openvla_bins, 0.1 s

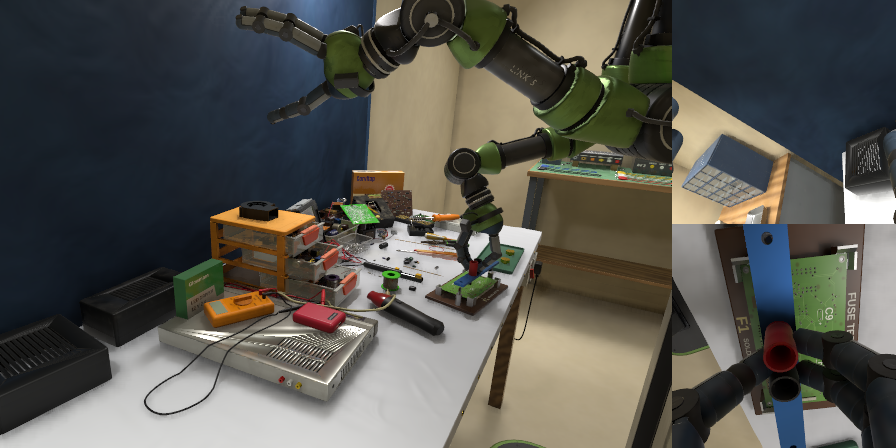R 331 97 1020, -5 94 33, -73 -26 63, 8, tips 0 -12 144, 12 13 146, -12 13 146. L -98 -210 592, -99 1 15, 12 64 76, 126, tips 0 75 145, 12 -74 147, -12 -74 147. Base. Camera 475, 3 -95 -30

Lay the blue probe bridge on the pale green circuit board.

128 130 129 128 128 128 0 128 128 128 128 128 128 128 128 128 128 128 128 128 128 128 255 128 128 128 128 128 128 128 128 128 128 128 128
